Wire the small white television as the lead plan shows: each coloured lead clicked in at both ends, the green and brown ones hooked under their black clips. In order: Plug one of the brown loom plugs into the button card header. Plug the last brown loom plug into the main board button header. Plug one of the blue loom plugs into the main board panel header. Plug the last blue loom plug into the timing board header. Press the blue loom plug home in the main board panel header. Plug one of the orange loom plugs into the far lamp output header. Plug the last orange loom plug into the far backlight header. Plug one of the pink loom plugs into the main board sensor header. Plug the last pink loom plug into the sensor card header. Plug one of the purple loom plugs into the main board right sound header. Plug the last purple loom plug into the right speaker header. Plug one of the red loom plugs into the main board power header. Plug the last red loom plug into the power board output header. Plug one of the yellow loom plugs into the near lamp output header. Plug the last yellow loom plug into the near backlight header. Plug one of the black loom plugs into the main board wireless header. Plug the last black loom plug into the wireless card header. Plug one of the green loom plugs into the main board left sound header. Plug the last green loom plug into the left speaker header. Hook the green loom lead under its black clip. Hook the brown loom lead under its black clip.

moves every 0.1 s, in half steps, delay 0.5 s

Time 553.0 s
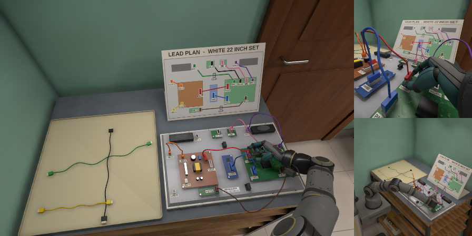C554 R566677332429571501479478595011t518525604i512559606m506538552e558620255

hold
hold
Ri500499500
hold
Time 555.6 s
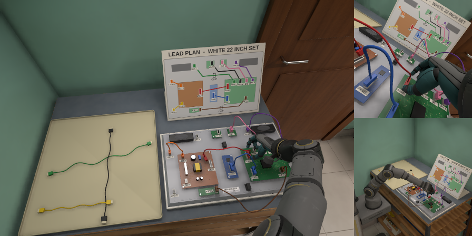C554 R564671332469595496489500599020t513517604i513562605m506537563e539598251

Rt500504499i500496499m500500499
Rt501515496i502486495m500500498
Rt500501500i500498500m499500500
hold
Rt500500501i500501500
Rt502517494i503484493m500500498
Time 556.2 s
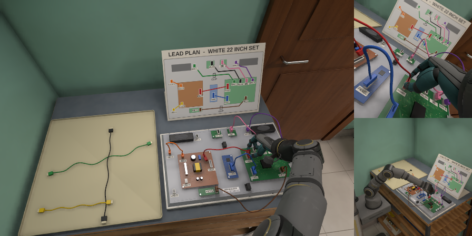C554 R564671332469595496489500599006t513526604i513552605m506537563e539598251

Rt503529486i505474485
Rt499500500i499503501m501500500
Rt500511496i500493497m500500499
Rt502520491i503484492m500500497
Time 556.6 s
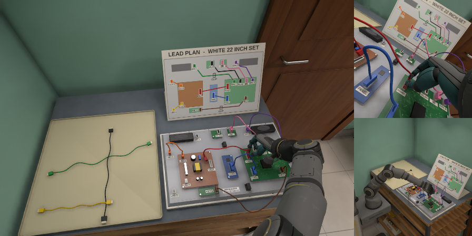C554 R564671332469595496489500599001t513529604i514549605m505537562e539598251

Rt502517493i503486494m500500497
Rt501515494i502488495m500500497
Rt501513495i501490496m500500497
Rt499512496i498492497
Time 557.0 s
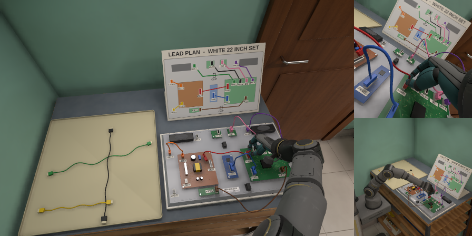C554 R564671332469595496489500599000t513532603i514546603m505537561e539598251

Rt500509497i500493498m500500497
Rt500507498i500496499
R500504500t500505498i500497499m500500498
R501510502501500497500t500504499i500499500m500501499
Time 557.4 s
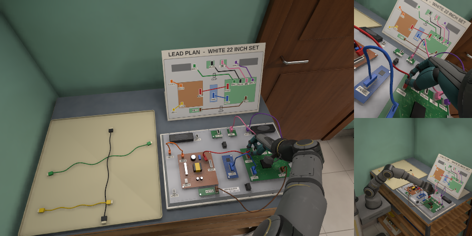C554 R564670332469595496489500599000t514533603i515545603m505537557e539598251

R501512502t500503499i500501500
R501514502t500502500i500502501m500500502
R500514500502500499500t500501500m500499503
R500514500m500499504
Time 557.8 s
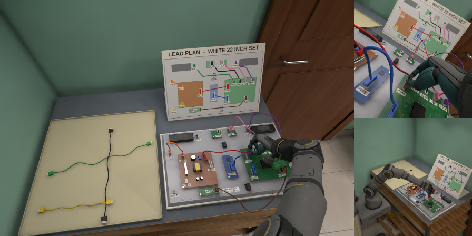C554 R564670332469595496489500599000t513532604i514545604m505537555e539598251

R498514501503500501500t499498501i499502501m500500503
R498518501m500500503
Rm500500503
hold
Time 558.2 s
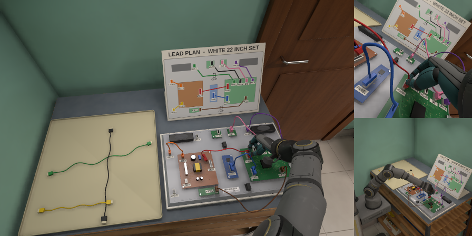C554 R565671332470595497489500599000t513533604i514547604m505537555e539598251

hold
hold
hold
hold
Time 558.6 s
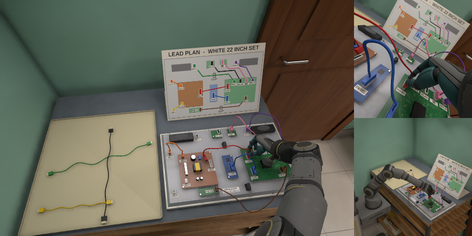C554 R565672332470595499489498599000t513533604i514547605m505537559e540599251

hold
hold
R496516500
R496518500
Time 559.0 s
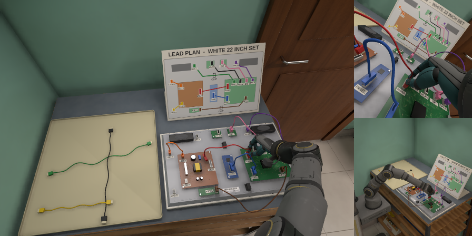C554 R565672332470595499489498599000t514533604i514547605m505537560e540599251

R496520500501500502500
R498516501t499499500m500500501
R498518501
hold
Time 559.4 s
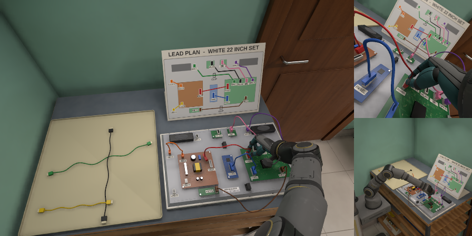C554 R565672332470595499489498599000t514533604i514547605m505537561e540599251

R497518502
hold
hold
hold
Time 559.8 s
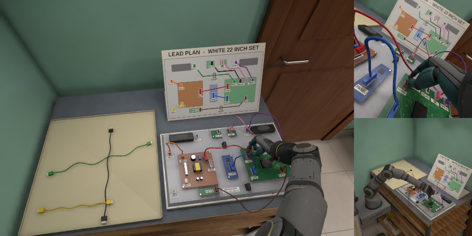C554 R564673332470595500489497599000t514534604i513548605m505537561e540599251

hold
hold
R498508501500500500500
R500500500
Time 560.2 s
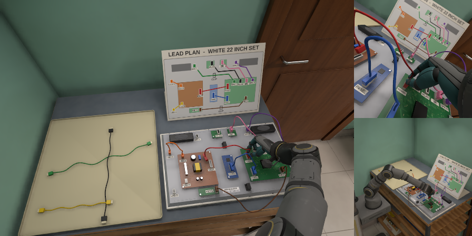C554 R564673332470595500489497599000t514533604i513548605m505537561e540599251

R500498500
hold
hold
Rt499496501i500501500m500500501
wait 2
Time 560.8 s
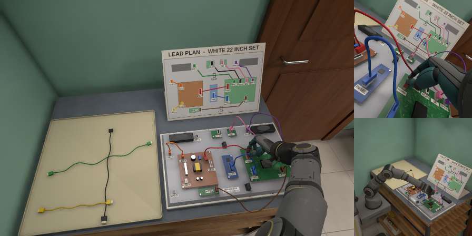C554 R564673332470595500489497599000t514533604i513548605m505537561e540598250

hold
R500500500t500497500i500501500
Rt500491500i499506500
Rt500490500
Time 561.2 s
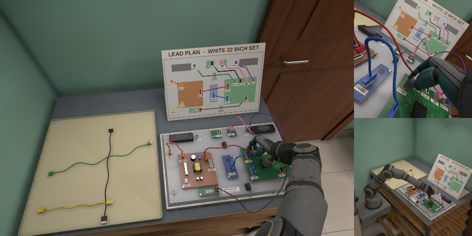C554 R564672332470595500489497599000t513532604i513549605m505537562e540598250

hold
Rt500498500
Rt500501500i500501500
Rt500502500
hold
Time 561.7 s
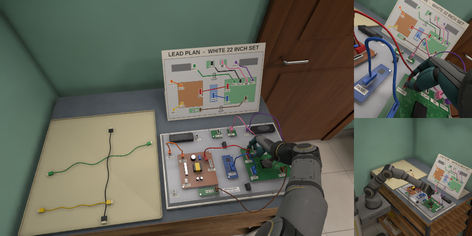C554 R564672332470595500489497599008t513524605i513553605m505537562e540598250

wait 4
R506490501
R510476501
R518458498
R521442496
R522430494
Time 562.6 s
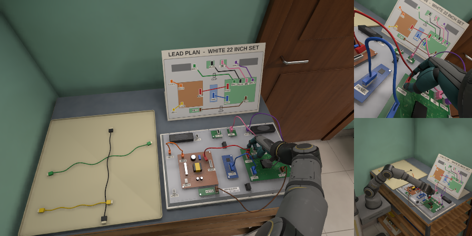C554 R564672332470595500489497599010t513523604i513555605m505537562e540598250

R520422490502496499500
R509422488506486494500
R498424485511474491500
R490428483514466489500
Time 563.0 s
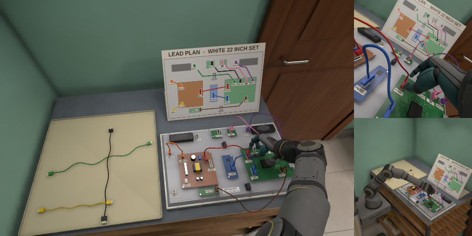C554 R566668332470595500489497599010t513523604i513555605m505537562e539598250

R490432483514464489500
R492452486509474492500
hold
R497492499502494499500
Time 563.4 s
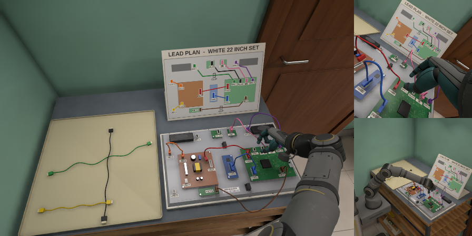C554 R569656330472596500485495599010t513523604i513555605m505537562e538596248

hold
hold
R500500500
Rt500499500i500502500
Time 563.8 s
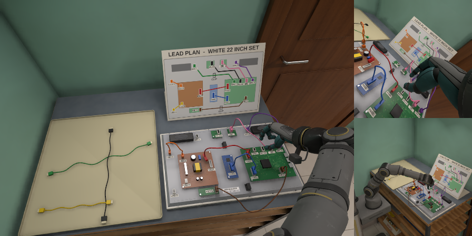C554 R567645327477597503467490594010t513523604i513555605m505537562e537594246

Rt500492502i500510502m499500508
Rt500481501i502522501m498512529
Rt500472500i502525500m498531540
Rt500474497i505524497m499549533
Rm500538515
Rm500524502
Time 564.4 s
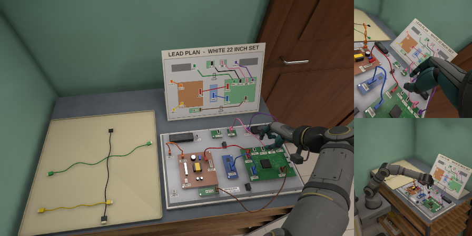C554 R567645327477597503466489593011t513523604i513555605m505537562e537594246

Rm500512499
Rm500507500
R494496499503494498500t500509501i500491501m500492500
R484486493507482493500t500515501i500486501m500488500
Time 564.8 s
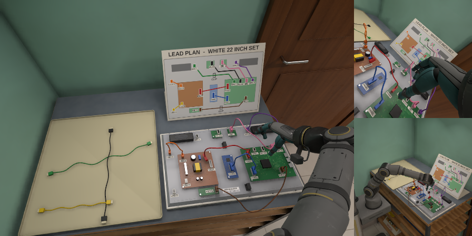C554 R567645327477597503466489593063t512497605i515582606m503563603e537594246

R472476489513468490500t500516501i500485501m500488500
R465470484515460486500t500513500i500488500m500489500
R462472484518458487500t500513500i500488500m500488500
R461476482518458487500t500514500i500488500m500488500
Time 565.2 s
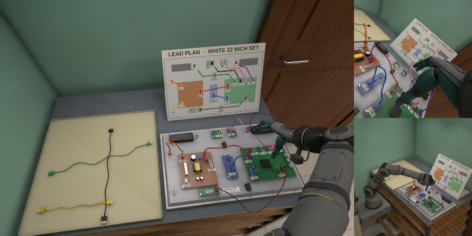C554 R567645327477597503466489593081t512490603i518589604m503589605e537594246

R458484481518458487500t500513500i500488500m500488500
R455490481517456485500t500503500i500498500m500494500
R454496482517456485500t501503499i500497499m500498499
R455498481517456485500t500499500i500498500m500498500
